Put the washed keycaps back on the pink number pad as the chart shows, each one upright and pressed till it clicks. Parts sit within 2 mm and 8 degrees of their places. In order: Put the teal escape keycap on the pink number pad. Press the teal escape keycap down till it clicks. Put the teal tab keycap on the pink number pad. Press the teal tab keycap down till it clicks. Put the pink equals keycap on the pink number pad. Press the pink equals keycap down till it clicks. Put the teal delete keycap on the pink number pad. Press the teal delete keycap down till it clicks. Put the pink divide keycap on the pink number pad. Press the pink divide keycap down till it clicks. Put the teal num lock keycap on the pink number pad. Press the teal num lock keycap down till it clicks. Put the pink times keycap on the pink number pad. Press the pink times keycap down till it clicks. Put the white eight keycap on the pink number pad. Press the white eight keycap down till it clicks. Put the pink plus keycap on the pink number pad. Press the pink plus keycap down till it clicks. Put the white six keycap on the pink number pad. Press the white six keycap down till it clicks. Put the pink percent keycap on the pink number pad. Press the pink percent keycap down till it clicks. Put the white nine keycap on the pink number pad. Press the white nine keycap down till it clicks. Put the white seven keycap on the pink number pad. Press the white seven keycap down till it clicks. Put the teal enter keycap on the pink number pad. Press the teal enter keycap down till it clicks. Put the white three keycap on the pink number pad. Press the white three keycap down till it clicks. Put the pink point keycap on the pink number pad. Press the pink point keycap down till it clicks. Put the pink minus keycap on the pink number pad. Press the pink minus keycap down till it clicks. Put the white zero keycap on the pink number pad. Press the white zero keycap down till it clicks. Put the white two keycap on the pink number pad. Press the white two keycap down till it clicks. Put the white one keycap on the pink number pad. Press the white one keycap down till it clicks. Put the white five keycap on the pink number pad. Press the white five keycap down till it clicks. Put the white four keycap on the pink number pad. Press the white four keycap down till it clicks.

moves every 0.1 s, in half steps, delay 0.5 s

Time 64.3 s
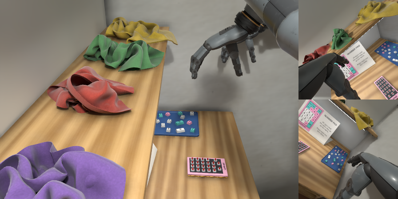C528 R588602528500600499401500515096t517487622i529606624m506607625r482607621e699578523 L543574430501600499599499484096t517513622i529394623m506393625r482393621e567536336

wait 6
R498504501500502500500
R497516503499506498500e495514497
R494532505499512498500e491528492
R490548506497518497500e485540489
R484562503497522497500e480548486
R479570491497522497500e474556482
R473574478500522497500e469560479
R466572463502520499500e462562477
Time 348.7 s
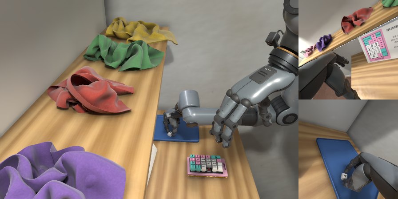C528 R517671502500600501456500590009t516528624i525565625m506543574r487540566e617630471 L544580370501600500595499532096t517513622i529394623m506393625r482393621e609542298

R500484500
R500472500
R500478500
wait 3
R500500500500492500500
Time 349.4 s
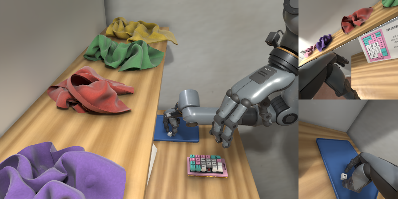C528 R517669502500600500456500590010t516528624i525565625m506543575r487540567e617630471 L544580370501600500595499532096t517513622i529394623m506393625r482393621e609542298

R500498500500482500500
R502498500500468500500
R500496500498454500500
R500496502498438500500
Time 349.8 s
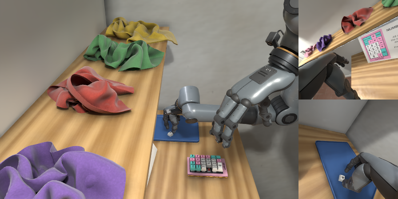C528 R517667502500600500456500590010t516528624i525565625m506543575r487540567e617630471 L544580370501600500595499532096t517513622i529394623m506393625r482393621e609542298

R500496502500428500500e539482565
R500496502500424500500
R498494500498422500500
R498492500498422500500
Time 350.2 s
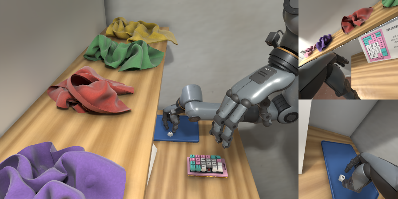C528 R517667501500600500437500578010t516528624i525565625m506543575r487540567e621630475 L544580369501600500595499532096t517513622i529394623m506393625r482393621e609542298

R498494500498422500500
R498494500498422500500
R496494501498422498500
R496494501498422498500
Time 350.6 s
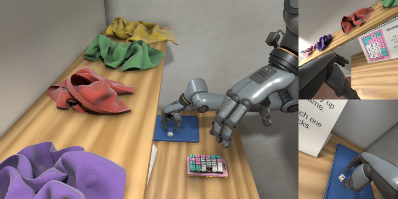C528 R516666502500600501405500533010t516528624i525565625m506543575r487540567e629625490 L544580370501600500595499532096t517513622i529394623m506393625r482393621e609542298

R496494499498422500500e456454541
R494494499498422500500
R493496497498422498500
R493498497498422498500
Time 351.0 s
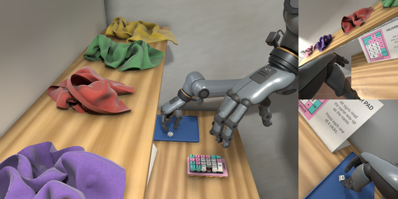C528 R516665501501600501405501469010t516528624i525565625m506543575r487540567e627613506 L544580370501600500595499532096t517513622i529394623m506393625r482393621e609542298

R492498500498422498500
R494500499500422498500
R496502499500422498500
R497502497500422498500
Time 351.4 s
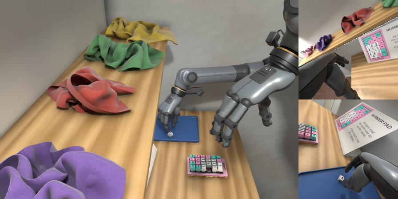C528 R515664501500600501438501422010t516528624i525565625m506543575r487540567e616604513 L544580370501600500595499532096t517513622i529394623m506393625r482393621e609542298

R498502498500424500500
R498502498500434500500
R498502500500444498500
R500500500502460498500
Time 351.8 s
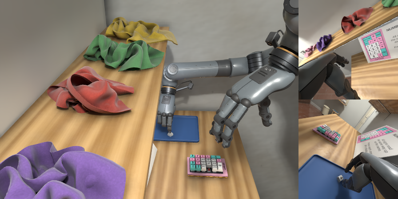C528 R514665501500600500491500400010t516528624i525565625m506543575r487540567e599600510 L544580370501600500595499532096t517513622i529394623m506393625r482393621e609542298

R500500500502476500500
hold
hold
hold
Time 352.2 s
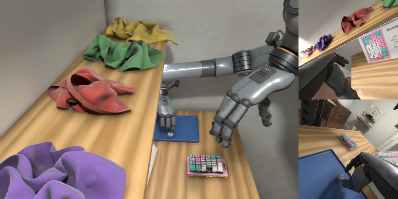C528 R513666501500600499533499406010t516528624i525565625m506543575r487540567e583596502 L544580370501600500595499532096t517513622i529394623m506393625r482393621e609542298

hold
R503510495
R509520494
R507526496
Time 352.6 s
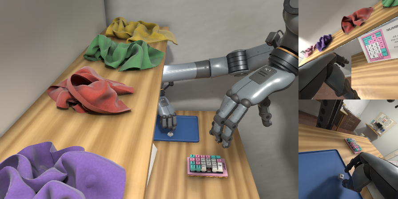C528 R513666501500600500543500410010t516528624i525565625m506543575r487540567e581595500 L544580370501600500595499532096t517513622i529394623m506393625r482393621e609542298

R502524498
R500516498
hold
hold
hold
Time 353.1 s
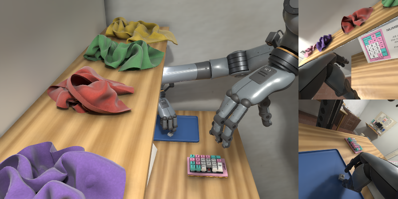C528 R514668500500600500543500410010t516528624i525565625m506543575r487540567e581597500 L544580370501600500595499532096t517513622i529394623m506393625r482393621e609542298

hold
Rt501503500i500496500
Rt500506500i499494500
Ri499494500
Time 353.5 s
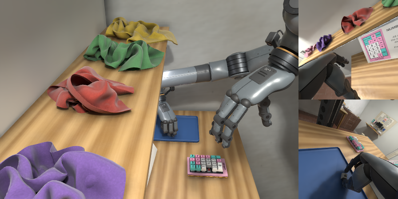C528 R514671500500600500543500410010t516528624i525565625m506543575r487540567e580597499 L544580370501600500595499532096t517513622i529394623m506393625r482393621e609542298

Rt500505500i499494500
Rt501502499i500497499
Rm500500499r500500499
Rm500500498r500500498
hold
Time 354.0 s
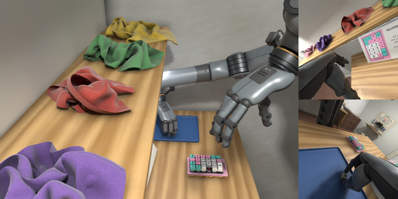C528 R514671500500600500543500410003t516532624i525561625m506543575r487540567e580597499 L544580370501600500595499532096t517513622i529394623m506393625r482393621e609542298

Rm500500498
hold
R500498500
R500488500
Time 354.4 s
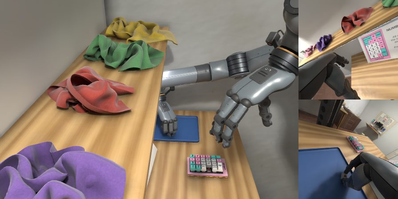C528 R514671500500600500543500410003t517532624i525560625m506544574r487540566e580597499 L544580370501600500595499532096t517513622i529394623m506393625r482393621e609542298

R500476498
R503476493500504500500
R509480484500508500500
R522478462500518500500
R533474435500528500500
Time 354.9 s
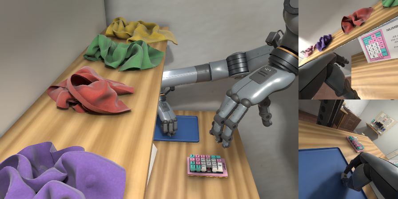C528 R514670500500600500543500410003t517532623i525560625m506544572r487540565e581597499 L544580370501600500595499532096t517513622i529394623m506393625r482393621e609542298

R548476410500536500500
R555482389500542500500
R562488380505544503500
R563492376511546506500
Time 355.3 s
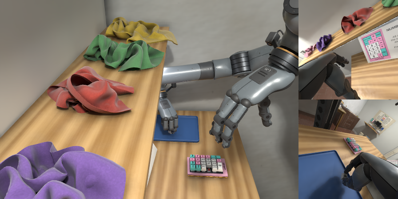C528 R516665496500600501536501407003t517532623i525560625m506544572r487540565e588598504 L544580370501600500595499532096t517513622i529394623m506393625r482393621e609542298

R562496374515546505500
R559500376517544504500
R552502390515538505500
R543504409511532504500
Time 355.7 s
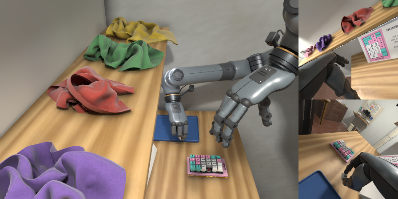C528 R528661474500600504508504400003t517532623i525560625m506544572r487540565e608604511 L544580370501600500595499532096t517513622i529394623m506393625r482393621e609542298

R529506438506522501500
R517506464502514500500
R509504484
hold
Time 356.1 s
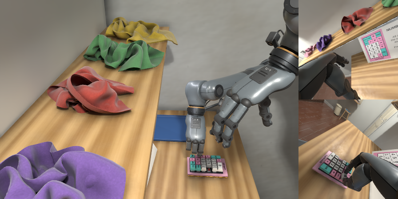C528 R541661446500598518474517405003t517532623i525560625m506544572r487540565e619608510 L544580369501600500595499532096t517513622i529394623m506393625r482393621e609542298

hold
hold
R500508502500502500500
R500516502
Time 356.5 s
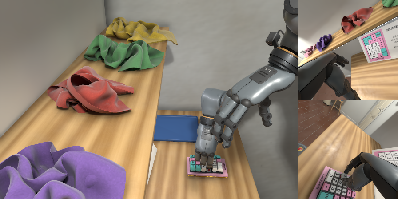C528 R545662439502598520465519408003t517532623i525560625m506544572r487540565e620612506 L544580369501600500595499532096t517513622i529394623m506393625r482393621e609542298

R500520502
R500516502
R500508500
hold
hold
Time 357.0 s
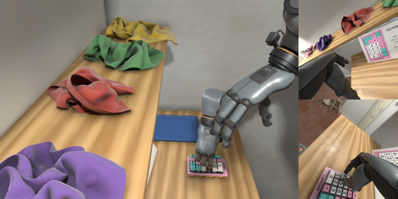C528 R545664440502598519465519408003t517532623i525560625m506544572r487540565e621613506 L544580370501600500595499532096t517513622i529394623m506393625r482393621e609542298

Rt500501500r500500499
Ri500499500r500500499
Rt500499500i500501500r500500501
Ri500501500r500500501
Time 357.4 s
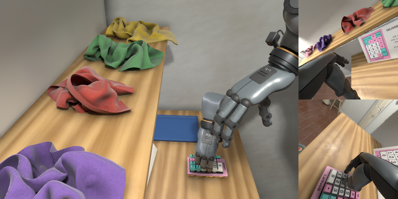C528 R545666440502598519465519408003t517532623i525560625m506544572r487540565e621613506 L544580370501600500595499532096t517513622i529394623m506393625r482393621e609542298

Rt500498500i500502500
Rt500497500i500503500
Rt500496500i500503500
Rt500496500
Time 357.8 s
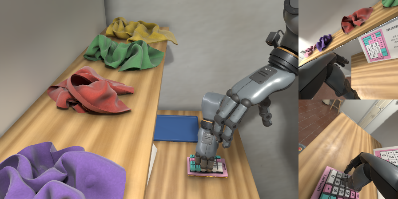C528 R545666439502598519465519408004t517532624i525560625m506544572r487540564e621613506 L544580369501600500595499532096t517513622i529394623m506393625r482393621e609542298

Rt500496500
hold
hold
Rt501499500
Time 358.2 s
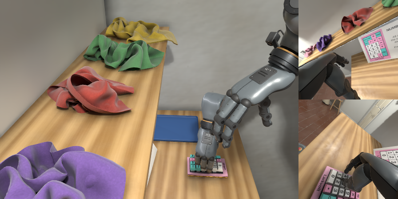C528 R545666440502598519465519408007t517529623i525563625m506544572r487540565e621613506 L544580369501600500595499532096t517513622i529394623m506393625r482393621e609542298

R500496500498500500500
R500488502482500502500
R500480502462500502500t500501501e543498507
R501480496446500504500i500501500e553504499
R500488490442500507500t500502500m500500502r500500501
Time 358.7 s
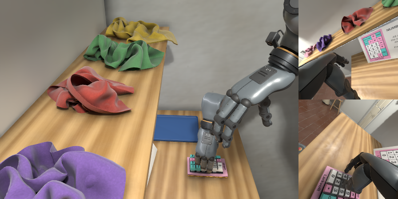C528 R545666440502598519465519408011t517526623i525564625m506544572r487540565e621613506 L544580370501600500595499532096t517513622i529394623m506393625r482393621e609542298

R496502493462500504500
R497514497486500501500m500500502r500500501
R497526497r500500501
R500532498
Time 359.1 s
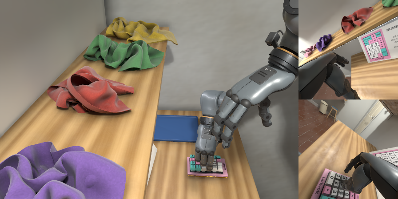C528 R545663438500600495465495407011t517526624i525564625m506544572r487540565e628613506 L544580370501600500595499532096t517513622i529394623m506393625r482393621e609542298

R502532500500500500500
Rt498500501
R499530496
Rt498497502
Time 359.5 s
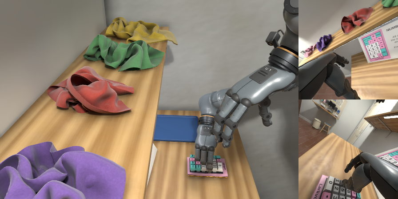C528 R544664437498597478465479409010t518528623i525565625m506543574r487540566e632614505 L544579370501600500595499532096t517513622i529394623m506393625r482393621e609542298

R499526494t497493502i500503500
R499504494t497485502i501509500m500500501 L493502497
R499482496t497478501i502514500
R498470500502500500500t498471499i502516500
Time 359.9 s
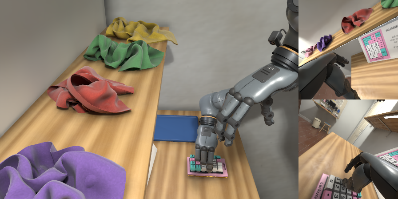C528 R545664438498598479464479409007t518530623i525565625m506543574r487540567e632614505 L545579370500600500595500532096t517513622i529394623m506393625r482393621e609542298

R499466506508500500500t499478498 L500498502
R497454515518500500500t501495499
R488442531524502499500t502505500 L503498503
R474440559524502497500t502507501
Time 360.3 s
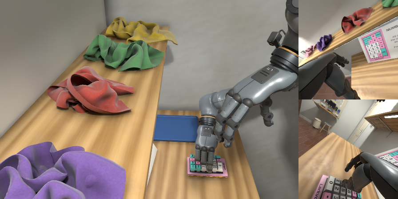C528 R544663436499598478465479409022t516519624i526573625m506543575r487540567e631614506 L544580369501600500595499532096t517513622i529394623m506393625r482393621e609542298

R463446584520500496500
R461460594512500497500t500502500
R465476592e488482513 L500500500
R474490567502498500500 L502500498
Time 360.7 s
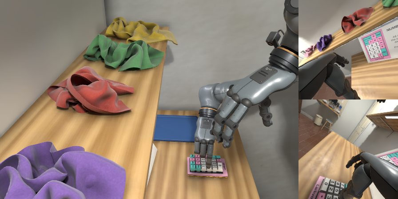C528 R543651442499600492464493407042t516505623i527584625m506543575r487540567e628610509 L544579370501600500595499532096t517513622i529394623m506393625r482393621e609542298

R484496540 L502500498
R492500518
hold
hold
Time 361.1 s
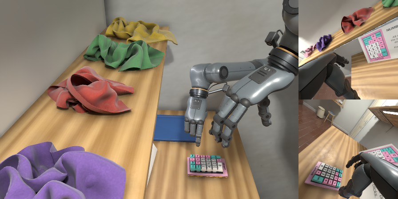C528 R535644460500600500464500407039t517508624i527584625m506543575r487540567e624603515 L544580370501600500595499532096t517513622i529394623m506393625r482393621e609542298

hold
hold
hold
hold
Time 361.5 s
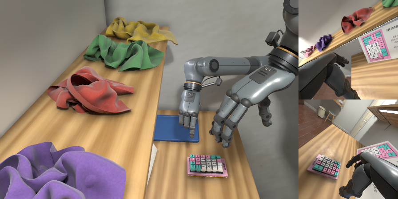C528 R533644465500600500465500406039t517508623i527584625m506543575r487540567e623603515 L544580370501600500595499532096t517513622i529394623m506393625r482393621e609542298

hold
hold
hold
hold
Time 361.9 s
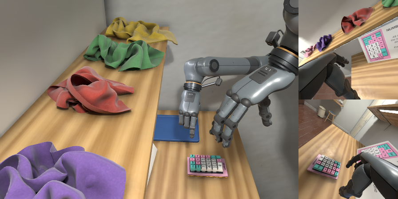C528 R533644465500600500465500406039t517508623i527584625m506543575r487540567e623603515 L544580370501600500595499532096t517513622i529394623m506393625r482393621e609542298

hold
hold
hold
hold
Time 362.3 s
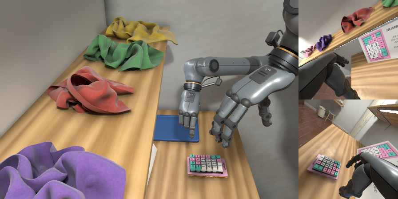C528 R533644465500600500465500406039t517508623i527584625m506543575r487540567e623603515 L544580370501600500595499532096t517513622i529394623m506393625r482393621e609542298

done
